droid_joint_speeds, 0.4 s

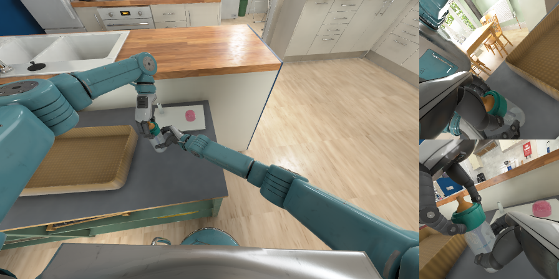R joints 51 -5 -69 60 30 -14 80, 522 233 61, -12 88 -45, 99 13 -1, 50, tips 16 13 124, 21 78 126, 5 79 125. L joints 93 25 -91 54 107 -113 -145, 518 238 140, 0 0 -100, 100 4 0, 52, tips 15 -11 124, 21 -79 125, 4 -77 125. Torso joints 236. Base. Camera 170 1 560, 58 1 -81, 2 -100 0

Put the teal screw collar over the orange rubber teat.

[0.00, 0.00, -0.01, -0.02, 0.01, 0.02, 0.00, 0.63, 0.000, 0.000, 0.000, 0.000, 0.000, 0.000, 0.000, 0.000, 0.000, -0.04, 0.15, 0.07, 0.03, 0.24, 0.23, 0.59, 0.40, 0.000, 0.019, 0.000, 0.001, -0.013, 0.000, 0.000, -0.010, 0.000, 0.004, 0.000, 0.000, 0.000]
